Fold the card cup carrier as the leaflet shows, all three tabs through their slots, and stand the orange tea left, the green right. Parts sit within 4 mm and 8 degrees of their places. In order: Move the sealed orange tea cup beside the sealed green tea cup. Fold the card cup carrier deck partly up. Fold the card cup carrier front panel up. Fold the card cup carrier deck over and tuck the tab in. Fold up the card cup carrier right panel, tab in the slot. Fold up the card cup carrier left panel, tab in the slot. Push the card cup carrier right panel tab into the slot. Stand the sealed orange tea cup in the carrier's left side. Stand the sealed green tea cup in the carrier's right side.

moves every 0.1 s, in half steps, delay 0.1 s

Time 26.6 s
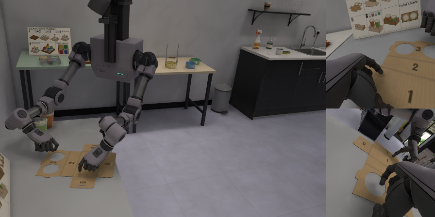C525 R369708539509599493598490485026t516518609i523574610m505544574r489540566l473537560e354664619 L428708515477594525566496575051t515498625i525409626m505456575r489460566l473463560e468675599

R499516498 L501516502501500502500
R500512500 L500512504
R500506500
L500510506t499499500
hold
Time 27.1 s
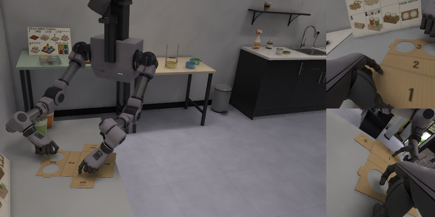C525 R369712539510599492598489485026t516518609i523574610m505544574r489540566l473537560e354664619 L428710515476594525566497575051t516499624i524409626m505456575r489460566l473463560e468676599

hold
Lt499499500
hold
R500500504
Lt498498500
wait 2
R498508501 L500520511
R500516500 L502528514
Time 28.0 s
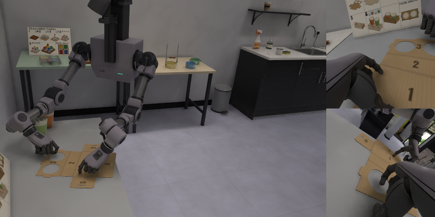C525 R369712539509599492598489485026t516518609i523574610m505544574r489540566l473537560e354664619 L428710515476594525566497575051t516499624i525409626m505456575r489460566l473463560e468676599

R503516501500502500500 L502530516
R509512505
R516508507 L502530516502500499500t497497500
R521508509t500501500
R521508509
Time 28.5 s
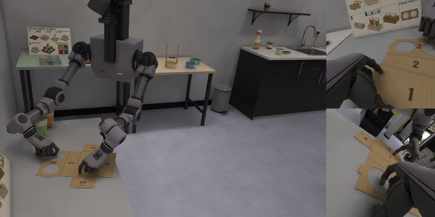C525 R370714538509599492598490484026t515518608i523574610m505544574r489540566l473537560e355665620 L428710515476594525566497575051t516499624i525409626m505456575r489460566l473463560e468676600

R517508510
R515506509 Lt497497501
R510504509
R507498508 Lt496497501i500501500
R507490508499500498500t501502501
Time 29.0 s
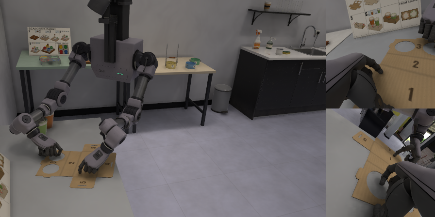C525 R373714538509599492598490484027t515517608i523574610m505544574r489540566l473537560e357666620 L428710515476594525566497575051t516499624i525409626m505456575r489460566l473463560e468676600

R507478508
R507470508t501504500 Lt496496500
R509462507
R512458508t501505499
R516456508
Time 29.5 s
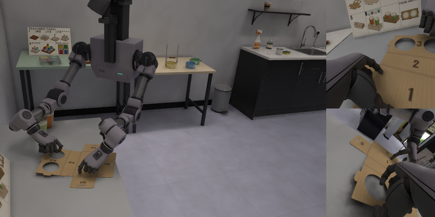C525 R374707538509599491598489485028t515516610i523574610m505544574r489540566l473537560e357667620 L428710515476594525566497575051t515499624i525409625m505456575r489460566l473463560e468676599

R521460509t502506498
R523470508
R523478508t502507498
R525486507
R528488506t502508499
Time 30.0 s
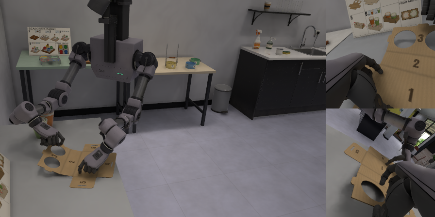C525 R378697539509599491598490485028t515516608i523574610m505544574r489540566l473537560e359667620 L427710515476594525566497575051t515499624i524409625m505456575r489460566l473463560e468676600

R533486508t502508499 Lt497495501
R538482508t501508499
R542478509t501507499 Lt497494501
R545478510 Li500500501
R553482508 Lt497494500
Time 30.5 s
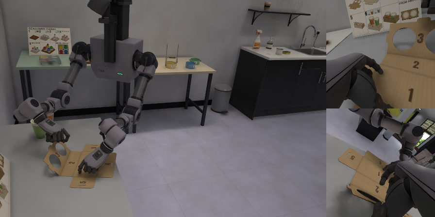C525 R385692539509599491598489484024t516520607i523574610m505544574r489540566l473537560e363668619 L427710515477594525566496575051t515499625i524409625m505456575r489460566l473463560e468676599

R556486510t500503501
R558492509t500501502 Lt499496500i500505500m500500499
R551498509t500499502 Lt500488501i499514500m500500497r500500498l500500498
R536500509 Lt500480500i498523498r500500497
Rt500498500 Lt500480500i498520499m500500497l500500497
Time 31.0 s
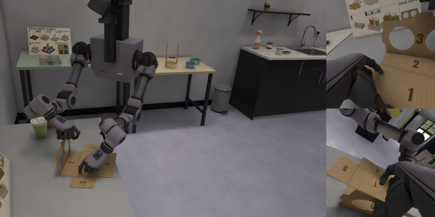C525 R398688540509599491598489485021t516523608i523574610m505544574r489540566l473537560e372669619 L428710515476594525566497575051t515499624i524409626m505456574r489460565l473463559e468676600

R500496506t500498500 Lt500483500i499515500m500500497r500500497
R493486505t500498500 Lt500488500i500504500m500500497r500500497l500500498
R486468503 Lt500492500i500500501m500500497l500500498
R483458505t500499500 L499530513t499495500i500498500m500500497r500500497l500500498
R484458504 L499518507t499496500i500496500m500500497r500499498l500499498
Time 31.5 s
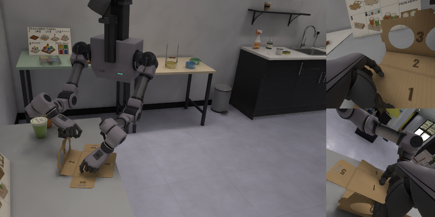C525 R398683540510599491598489485025t516519609i523574610m505544574r489540566l473537560e371667617 L428710515476594525566497575044t516496624i524418626m505456568r489460560l473463555e469676600

R491468504 L498504501t499497500i500495500
R497482503 L498488501t499498500i500494500m500500501r500499501l500499500
R498494501 L497472499m500500502r500500502l500500501
L497462499t500503500i501495500m500501508r500502507l500501505
L500466500t500504500m500500506r500501506
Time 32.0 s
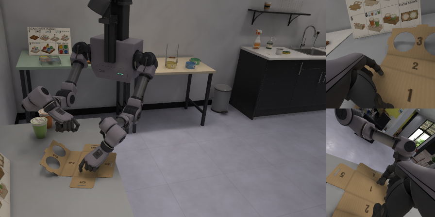C525 R396678541510599492598489484025t516519609i523574610m505544574r489540566l473537560e370665616 L428708516476594526566496575045t515495624i524413626m505456567r488459560l473462554e468675598

L500480500t500503500m500500505l500500504
hold
Lr500500501
hold
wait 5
R511514491497496503500t500497500i500503500 L510498498497506497500t500497498i500503497
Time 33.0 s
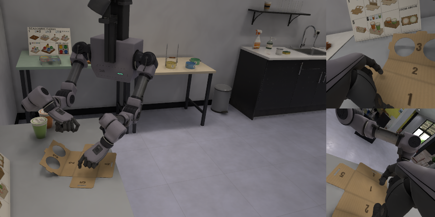C525 R396678541510599492598489485025t516519609i523574610m505544574r489540566l473537560e370665616 L427703515476594526566496575050t515498624i524410626m505457574r489460566l473462559e468674598

R525526481493492505500t500494504i501506504 L520496496491514495500t500493493i499507492
R541540473492486506500t500491508i501509508 L532494493487520495500t500490488i499509488
R549548467488484507500t500489512i501509511 L540494492482524494500t500490486i499510487
R553554465486482508500t500490512i501510512 L543492493482526492500t500491491i500504495
R551554466486484508500 L543494493482528492500t500493499i499507498m500500499r500500499l500500499
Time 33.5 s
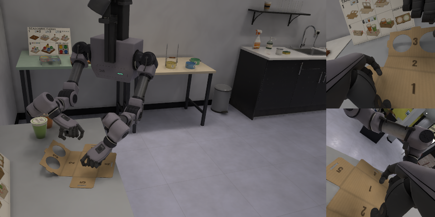C525 R403685535507599487600492494039t515509617i524584618m505544574r489540566l473537560e375664614 L433702514483597520575500566033t515487613i524421614m505457574r489460566l473462559e471674596

R540544471488486507500 L542492491481528495500t500501499i500500498m500500501r500500499l500501500
R528530480489490505500t500499501i500501501 L542492491481526495500t500499498i500502497r500499500
R515516489t500499500 L543492493480526498500i500500498m500500501r500500501l500500501
R506508498498498501500 L543494495480526498500t500496501i499508498m500500499r500500499l500499500
L545494494480526499500t500499500i500501500m500500499r500501500
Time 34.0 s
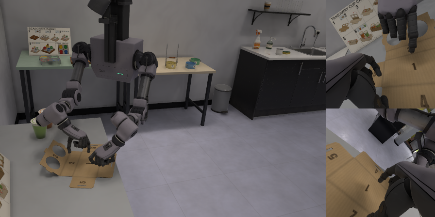C525 R412695529504597478600497505050t515503625i525591626m505544574r489540566l473537560e381661612 L445700512491599506589505546026t515482609i524425610m505457575r489460566l473463559e479674595

L543494493482524499500
L534496493485520500500t500501499r500500501
R500500500 L524496496489514500500
L513498499494508500500
hold
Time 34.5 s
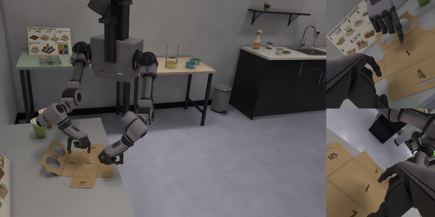C525 R412695529504597478600497505050t515502624i525591626m505544574r489540566l473537560e381661612 L454698510492599492596510526025t515481609i523426609m505457574r489460566l473462559e488674594

hold
hold
hold
R500504500 L500506500
R500518500e500518500 L500518500e502516499
R500532500e500534500 L500532500e502532499
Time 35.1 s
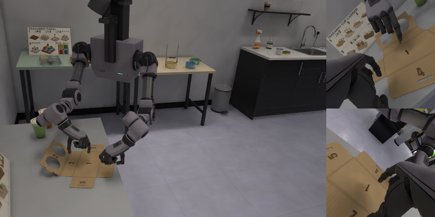C525 R412695529504597478600497505050t515502624i525591626m505544574r489540566l473537560e381661612 L455699510492599491596510525025t515481609i523426609m505457574r489460566l473462559e489674594

R501538502e500542500 L500536500e502540499
R500526500e500530500 L500526500e502528499
hold
hold
R500500500
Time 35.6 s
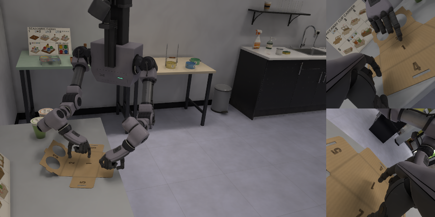C525 R412702529504597478600497505050t515502624i525591626m505544574r489540566l473537560e381668612 L455705510492599491596510525025t515481609i523426609m505457574r489460566l473462559e489681594

hold
hold
R500514500 L500508500
R499528498 L500516500
R497536499 L500526500501498502500
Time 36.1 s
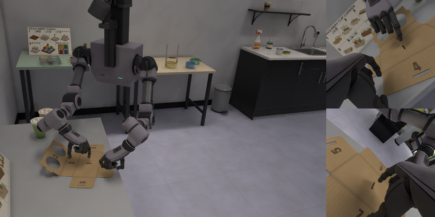C525 R413703529504597478600497505050t515502624i525591626m505544574r489540566l473537560e381668612 L455706510492599491596510525025t515481609i523426609m505457574r489460566l473462559e489681594

R498534501 L500528500
R500534504 L499526498
R500530506 L499520498
R499530507 L500518500
R497536510 L501518502
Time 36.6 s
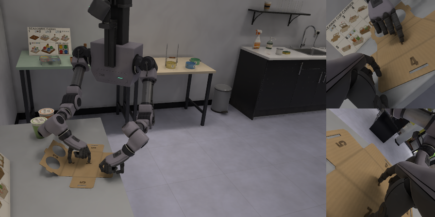C525 R412709529504597478600497505050t515502624i525591626m505544574r489540566l473537560e380669613 L455712509491599491596511526025t515481609i523426609m505457574r489460566l473462559e489682595

L497514503
L493508503
L487508505
Ri500499500 L483506505
L483506505
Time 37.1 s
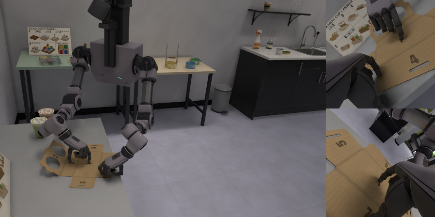C525 R412709529504597477600497505051t515502624i525591626m505544574r489540566l473537560e381670613 L453714509491599491596511526025t515481608i523426609m505457574r489460566l473462559e487682596

L484506504
Ri500499500 L487506505
R497536510 L490504506
L492500506t501500501
L492496506
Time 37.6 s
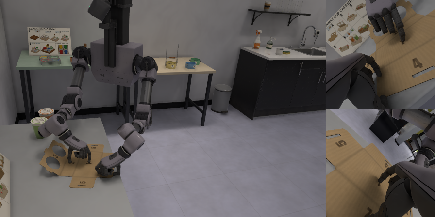C525 R413709529504597477600497505051t515501624i524590625m505544574r489540566l473537560e381670613 L451714509492599491596510526026t514482608i523426609m505457574r489460566l473462559e485682595

L493488505501500502500
Rt501501501 L493480505
L491474504t502496499
Rt501502501 L487472505t502496498
R497536510500500500500 L483470505t502495498
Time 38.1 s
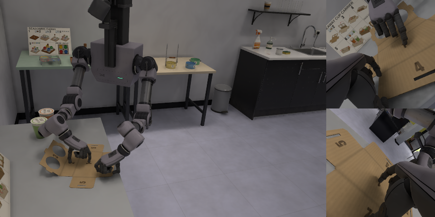C525 R412709529504597477600497505051t515501624i524591625m505544574r489540566l473537560e381670613 L450710509491599491596511526029t515485610i523426609m505457574r489460566l473462559e484682594

Ri500500501 L478470505t503494498
R495536509 L474472504t503493498
R495536509 L469474504
Rt501503501 L467478505t503492497
Rt501504501 L463482504t503491498
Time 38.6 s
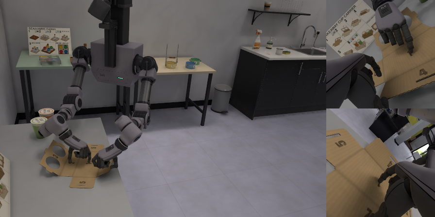C525 R413709529504597476600497505051t515500624i524589626m505544574r489540566l473537560e381671614 L446702508492599491596510525029t515485608i523426609m505457574r489460566l473462559e480679592

Ri500502500 L461486505
R495536509503500501500i500497500l500500499 L459492506t502493499
Rt501510500i500490500m500500497r500500497l500500498 L459498506
Rt501517500i499483500l500500497 L459502506t501494500
Rt501518500i499482500m500500497r500500497 L462508507t501496501
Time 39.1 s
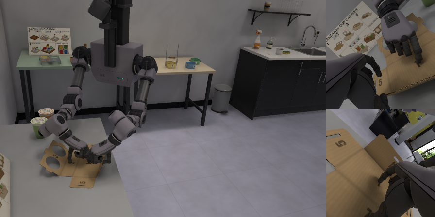C525 R413709529504597477600497505051t514501625i524590625m505544573r489540565l473538559e381671614 L438696508492599491596510525022t517479606i523426609m505457574r489460566l473462559e473676591

Rt501515500i499486500m500500497r500500497l500500497 L462512507t500499502
Rt501511500i499489500m500500497r500500497 L466514505
Rt501508501i500492501m500500497r500500497l500500498 L467514505t499504503
Rt501505501i499494501m500500497r500500497l500500498 L481514506t499506504
Rt502503501i500496501m500500497r500501498l500501498 L492510506t499508504
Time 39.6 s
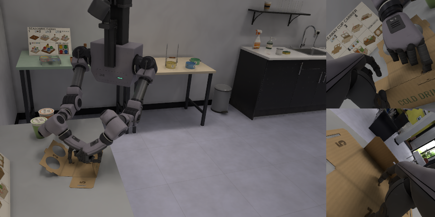C525 R412709529504597477600497505047t513505624i524590626m505544568r489540560l473538555e381671614 L429697507491599491596511526018t517474606i523426609m505457574r489460566l473462559e467675591

Rt502501500i500497500m500500499l500501499 L502502506t498508504
Rt502500500i500497500m500500501r500501501l500501501 L509492507
Rt502499500i500498500m500500503r500500503l500500502 L514478507t499506502
R497534510m500500503l500500502 L513464505
R499520503t502499500m500500503r500500503l500500502 L508460503
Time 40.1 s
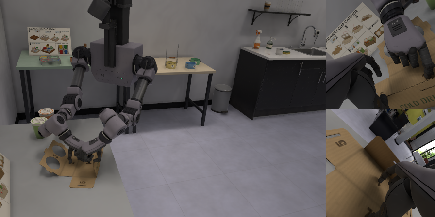C525 R412709529504597477600497505047t513505624i524590625m505544568r488541560l473539555e381671614 L429694508491599491596511526025t515481609i523426609m505457574r489460566l473462559e468675591

R499504498i500499500r500500502l500500502 L503466503t500500499
R499488498m500500502r500500502 L502482504
R499472498
R501462497t500498500i500501500m500500503r500499503l500499503
R502466499t500498500i500502500m500500503
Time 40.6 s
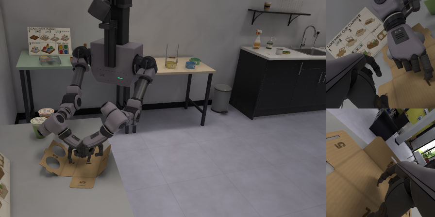C525 R412707529504597478600497505047t515504624i524589625m505544571r489541563l473538557e380669612 L430687508491599491596511526026t516482608i523426609m505457574r489460566l473462559e468673589

R500480500
hold
hold
hold
Lt500503500i500497500
Lt500506505i501493505
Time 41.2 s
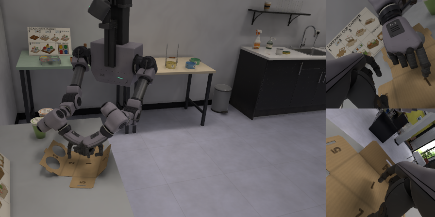C525 R412702528504597478600497505050t515502624i525591625m505544574r489540566l473537560e381668612 L430687508491599491596511526026t516482608i523426609m505457574r489460566l473462559e468673589

Lt500509509i501493508
Lt500511513i501489513
Lt499511511i500493511
Lt500509507i501491507
Lt500505503
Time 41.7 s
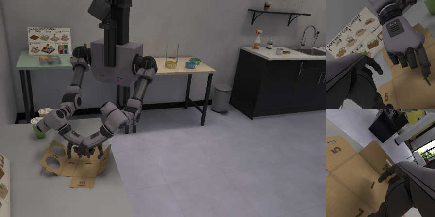C525 R412702528504597478600497505050t515502624i525591625m505544574r489540566l473537560e381668612 L430688508491599491596511526047t515497623i524412624m505457574r489460566l473462559e468673589

hold
hold
hold
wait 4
B497502496
B487508483
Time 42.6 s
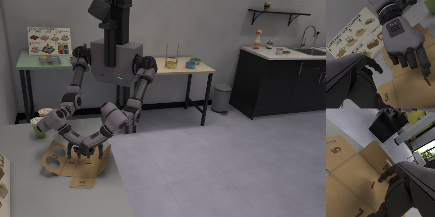C525 R412702528504597478600497505050t515502624i525591625m505544574r489540566l473537560e381668612 L430688508491599491596511526053t515500624i525407625m505457574r489460566l473462559e468673589

B473517466
B462526450
B455531441
B453532438
R502500499 B457529444
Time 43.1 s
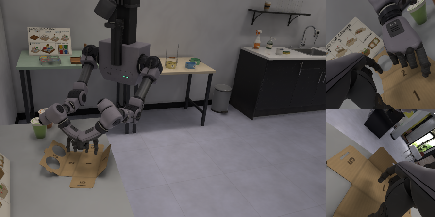C525 R405702547500597477599497489050t515502624i525591625m505544574r489540566l473537560e388668637 L420688524490599493599511511053t515500624i525407625m505457574r489460566l473462559e470673599

B467522456
B480514473
hold
hold
hold
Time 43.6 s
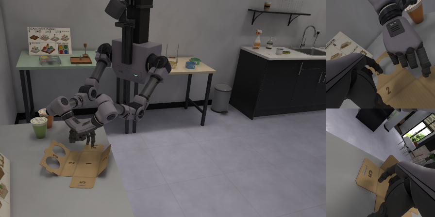C525 R403703560498597477598497478050t515502624i525591625m505544574r489540566l473537560e394668649 L415688536489599494599511500053t515500624i525407625m505457574r489460566l473462559e472673604

hold
hold
hold
hold
hold
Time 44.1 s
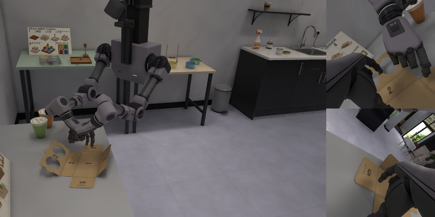C525 R403702560498597477598497479050t515502624i525591625m505544574r489540566l473537560e394668648 L415688536489599494599511500053t515500624i525407625m505457574r489460566l473462559e472673604

hold
R508500503498494501500 L489500494503494501500
R515500505496486500500 L474502489505486502500
R521500509494476500500 L458502483509476505500
R526500511492470501500 L448502478511470506500
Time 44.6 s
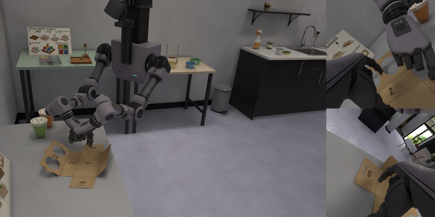C525 R404702560499597476599497483050t515502624i525591625m505544574r489540566l473537560e394668648 L412688534489599495599512505053t515500624i525407625m505457574r489460566l473462559e471672603

R529498512491468499500 L444502475511468506500
R531498511490468497500 L444504475509468507500
R531498511490468497500 L446504474508468510500
R531500511491468499500 L444504475508468510500
R531500511490468497500 L444504475508468510500
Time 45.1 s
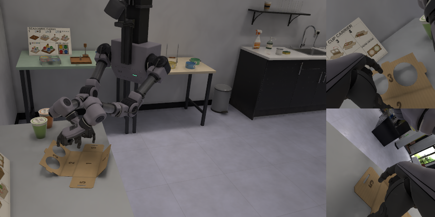C525 R412702563507595469599496511050t515502624i525591625m505544574r489540566l473537560e397668648 L399689529483599501593516532053t515500624i525407625m505457574r489460566l473462559e463666603

R528500510490468497500 L444502475508468510500
R528500510492468497500 L445504477507468512500
R528500510492470497500 L447504476507468512500
R523498508494476496500 L458504481504474509500
R518500506497482497500 L466502486502480506500
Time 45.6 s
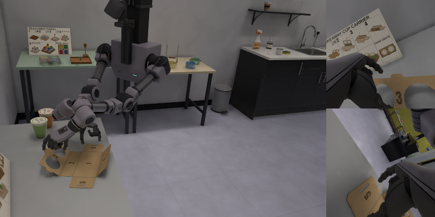C525 R419702566519592464592496538050t515502624i525591625m505544574r489540566l473537560e400667646 L384690522473596503579520558053t515500624i525407625m505457574r489460566l473462559e456658603

R508500503497490499500 L482500494500490504500
hold
hold
hold
R500514500 L497512499501500497500
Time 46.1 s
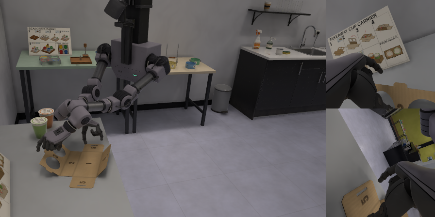C525 R422702567523590464588496546050t515502624i525591625m505544574r489540566l473537560e400666646 L380690520470595501573522565053t515500624i525407625m505457574r489460566l473462559e454655603

R500528500502500499500 L497524499
R498536501 L500536500503500497500
R498532501 L504544500505500496500
R499532503 L511544500505500496500
R502528506 L522532500
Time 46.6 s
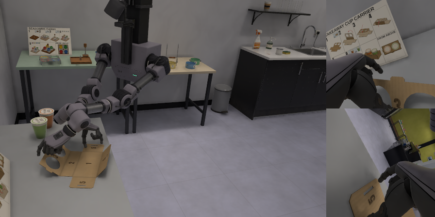C525 R422708567523591465588495546050t515502624i525591625m505544574r489540566l473537560e400666646 L380697520472596503574519565053t515500624i525407625m505457574r489460566l473462559e454653602

R502524506 L535510501498500501500
R503528507 L547486504497500503500
Rt501499500i500499501 L556474505501500497500
R503528507t502499500 L561472505507500491500
L564472504515500483500i500503501
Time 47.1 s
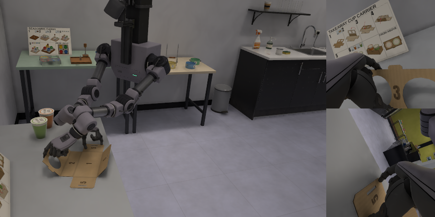C525 R422709567524590464588495546050t513503624i525591625m505544574r489540566l473537560e400667647 L390696520473596504574518565054t515500624i525404625m505457574r489460566l473462559e460663604

Rt504498501 L569480504518500480500i500504501
Ri500498501 L571488504517500482500i500505501
L569494504512500487500
Rt505497500 L571500505508500493500i500503501
L570504506
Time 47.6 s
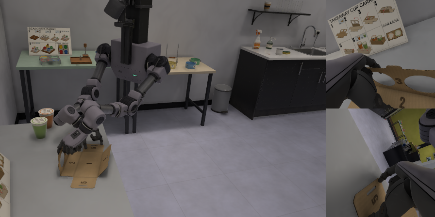C525 R422709567524590465588494547049t513503625i525591626m505544574r489540566l473537560e400667647 L406692521485598514575502566053t515500624i525408626m505457574r489460566l473462559e464663601

Rt506497500 L572500507
R503530507 L571494505
Ri500499500 L570488506
Rt507497500 L571486505i500501500
L571490505
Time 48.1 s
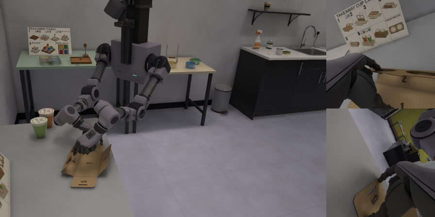C525 R422709567525590465588494547050t513503625i524591626m505544574r489540566l473537560e400667647 L425690522486598515575500566052t515500624i525408626m505457574r489460566l473462559e478673600

L571498504
Rt508497499 L567510505
L564520504
Ri500499500 L558530504i500500499
Rt508497500 L547532504
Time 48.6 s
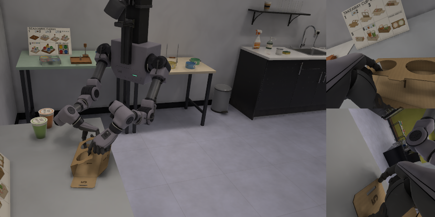C525 R422709567525590465588494547050t514502624i524591626m505544574r489540566l473537560e400667647 L440691523486598515575500566053t515500624i525408626m505457574r489460566l473462559e490677600

L535530507
Rt509498501 L521518504
L505502502
L490488502
L470472501i500501501
